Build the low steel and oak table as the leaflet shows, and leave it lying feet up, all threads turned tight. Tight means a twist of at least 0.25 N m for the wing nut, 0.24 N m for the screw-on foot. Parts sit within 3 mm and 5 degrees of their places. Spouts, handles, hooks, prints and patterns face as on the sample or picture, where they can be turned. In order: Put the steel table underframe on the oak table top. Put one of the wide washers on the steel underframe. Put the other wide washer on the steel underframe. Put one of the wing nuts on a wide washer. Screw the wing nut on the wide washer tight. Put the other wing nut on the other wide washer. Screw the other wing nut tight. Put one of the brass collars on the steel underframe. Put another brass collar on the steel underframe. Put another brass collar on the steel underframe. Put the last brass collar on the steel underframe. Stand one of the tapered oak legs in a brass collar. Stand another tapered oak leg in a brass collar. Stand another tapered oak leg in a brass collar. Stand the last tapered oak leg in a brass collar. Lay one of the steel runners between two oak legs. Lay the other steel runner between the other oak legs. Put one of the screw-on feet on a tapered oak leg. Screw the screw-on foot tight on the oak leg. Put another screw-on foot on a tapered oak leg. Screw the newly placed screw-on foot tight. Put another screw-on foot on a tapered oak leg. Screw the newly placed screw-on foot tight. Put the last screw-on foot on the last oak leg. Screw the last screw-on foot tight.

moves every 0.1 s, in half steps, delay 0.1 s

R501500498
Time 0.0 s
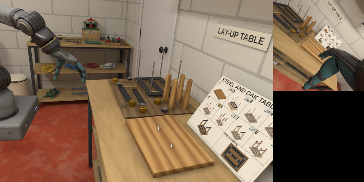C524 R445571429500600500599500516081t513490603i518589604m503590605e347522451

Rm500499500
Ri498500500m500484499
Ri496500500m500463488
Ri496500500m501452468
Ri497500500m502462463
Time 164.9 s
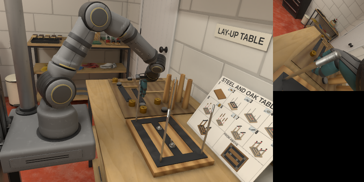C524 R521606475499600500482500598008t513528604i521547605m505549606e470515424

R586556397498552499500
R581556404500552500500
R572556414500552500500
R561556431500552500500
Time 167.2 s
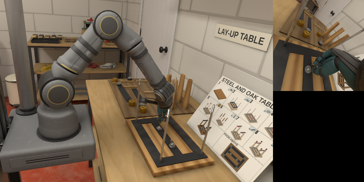C524 R540624455500600500535501594008t513528604i521547605m505549606e480521422

R496534502
R499530502
R500526500
R501518498
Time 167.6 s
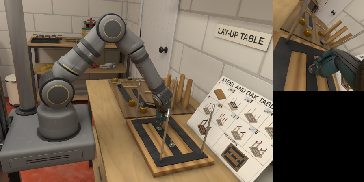C524 R539629455500600500535500594008t513528604i521547605m505549606e483523422

hold
hold
hold
R500502500500512500500t501514496i498494498m500492496
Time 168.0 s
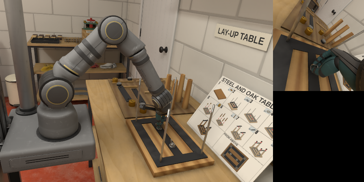C524 R539630455500600500535500594007t513528604i520547605m505549605e483523422

R500502500500524500500t501514495
R502502501500538500500t500505499i499498499m500497499
R502502501500544500500t500499500i500501500m500501500e484488507
R501502498499544502500i501502500m500502500
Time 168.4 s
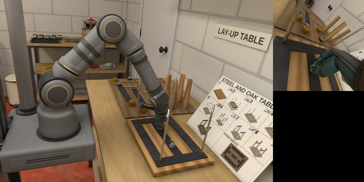C524 R539630455500600500549500587009t512526605i520547605m505549605e482522422

R501502498499540504500t501501500i500501500m499500500
R500500500494536510500t501501500i500501500m499500500
R502496501490534518500t501498499i500503500m499503500
R504494501487540525500
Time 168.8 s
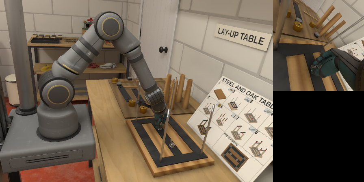C524 R539631456496600498566504575013t513525605i520548605m505552605e479521424

R509492502486550530500t501497499
R509490502486568532500m500501500
R510490501489584532500t502499500i500501500
R508492496493600523500
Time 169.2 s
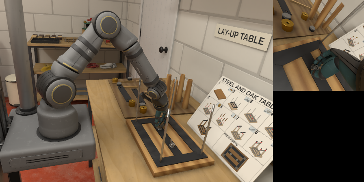C524 R539630456477597495583522551019t513522604i521551605m505555606e476522434

R507494495497610513500m500499499
R505494494499614504500t500501500i499500500m501499499e436538595
R504496495500616500500t500506500i499498500m500496499e429552600
R502496494501618498500t500508499m500495499
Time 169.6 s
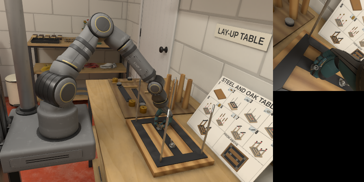C524 R540629456472596509596528496019t513522604i520551605m506556605e467528448

R503494497500610497500t500506499
R503488503500568497500i500498500
R502480510500520497500t501502500
R502470510501490498500
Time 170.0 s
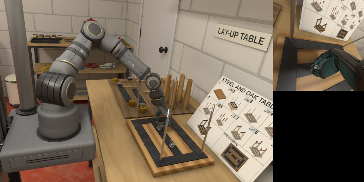C524 R540628456480596520585527456014t511525604i520549605m505554606e459535458

R502462507500482500500
R500470503t501502500i500503500m500500499
Rt500498500i500506500m500503500
hold
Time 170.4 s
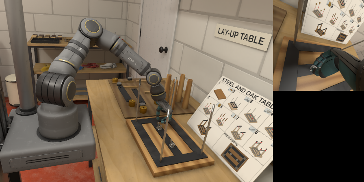C524 R540623457478596518589527462012t513527604i520550605m505552604e458532456

R501498498502498501500m500502501
hold
hold
hold
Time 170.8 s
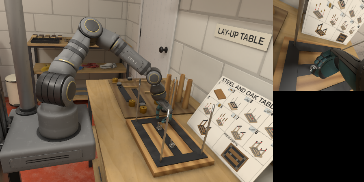C524 R540623457478596518589528463017t513525604i520554605m505554605e458532455

hold
Re510484485
Re521468466
R501500498e531456448
Re535456440
